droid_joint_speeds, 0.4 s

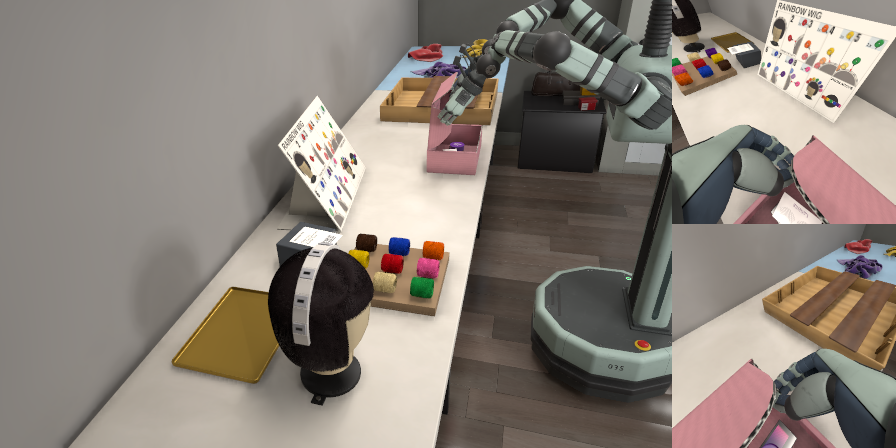R joints 129 21 52 92 59 1 70, 624 -144 193, 51 51 -69, 31 -86 -40, 3, tips 13 32 104, 17 47 106, 3 49 107, -10 46 101. L joints 122 15 67 86 72 4 72, 617 82 200, 51 -51 -70, -29 -86 42, 3, tips 14 -34 103, 18 -49 105, 4 -50 105, -10 -52 101. Torso joints 641. Base. Camera 377 1671 769, 32 -80 -51, -94 -33 -8

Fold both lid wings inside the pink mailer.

[-0.06, 0.16, -0.09, 0.70, -0.07, 0.75, 0.42, 1.00, -0.003, -0.001, 0.000, 0.000, 0.000, 0.000, 0.000, -0.005, -0.003, -0.001, 0.002, 0.002, -0.01, 0.10, -0.16, 0.78, -0.09, 0.60, 0.64, 1.00, 0.000, 0.000, 0.000, 0.002, 0.002, -0.003, 0.000, 0.000, 0.000, 0.000, 0.000, 0.000, -0.003, 0.000, 0.000, 0.000]
